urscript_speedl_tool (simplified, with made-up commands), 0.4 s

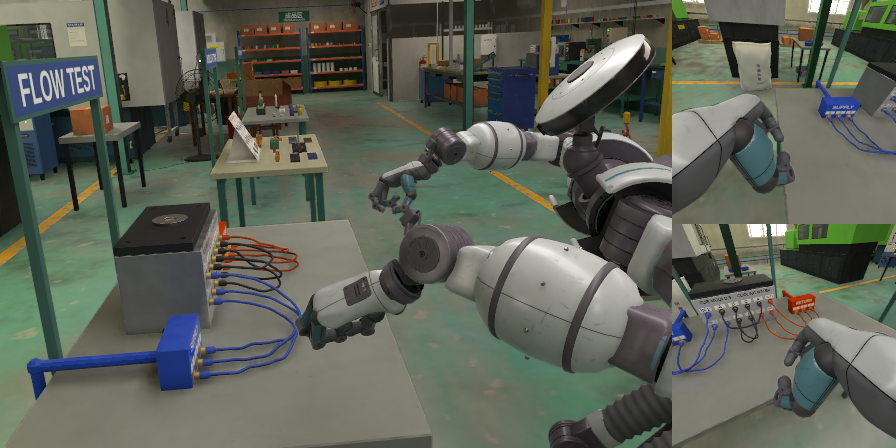R 123 470 1690, -31 83 -46, -83 0 55, 10, tips 24 37 133, 26 80 135, 9 54 93. L -20 457 918, -13 83 54, 97 -1 24, 9, tips 24 -37 133, 26 -79 135, 9 -54 93. Base. Camera 667, -1 28 96, 100 5 0

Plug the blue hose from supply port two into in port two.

halt
